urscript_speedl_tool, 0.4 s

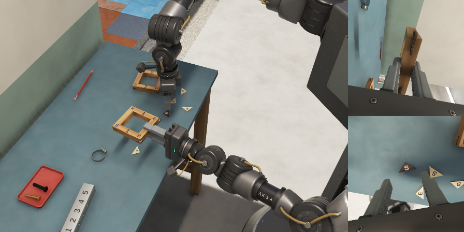R -16 947 970, 0 100 0, -7 0 100, 50. L -69 889 785, -85 0 52, 0 -100 0, 19. Camera 1014, 1 73 69, 100 -1 0

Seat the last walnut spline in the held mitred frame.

speedl(in_tool([-0.001, 0.001, 0.024, -0.01, 0.00, 0.04]), a=5) # right
rq_move(140) # right
speedl(in_tool([0.000, 0.000, 0.000, 0.00, 0.00, 0.00]), a=5) # left
rq_move(255) # left
